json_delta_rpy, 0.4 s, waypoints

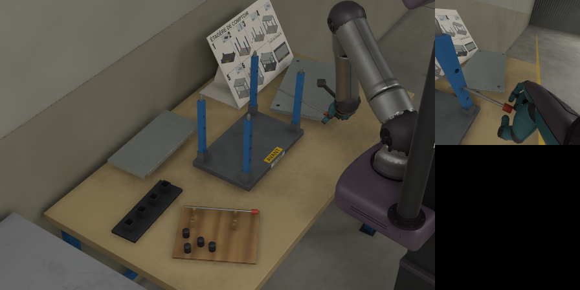R 489 -322 136, 45 7 -89, 14 -99 -1, 18, tips 17 24 106, 17 70 108, 7 43 74, -10 40 66, -21 39 59. Base. Camera -531 1310 1564, 53 -56 -63, -73 -69 0

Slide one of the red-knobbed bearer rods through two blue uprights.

{"arm": {"position": {"x": -0.1, "y": 0.0, "z": 0.0}, "grip": 0.10, "thumb": {"thumb_x": 1.0, "thumb_y": 5.0, "thumb_z": 0.0}, "index": {"index_x": 1.0, "index_y": -7.5, "index_z": 0.0}, "middle": {"middle_x": 0.0, "middle_y": 0.0, "middle_z": 0.1}, "ring": {"ring_x": -0.2, "ring_y": 0.1, "ring_z": -0.6}, "little": {"little_x": 0.3, "little_y": 0.0, "little_z": 0.0}}, "base": {"forward": -0.1, "left": -0.1, "turn_left": 0.0}}
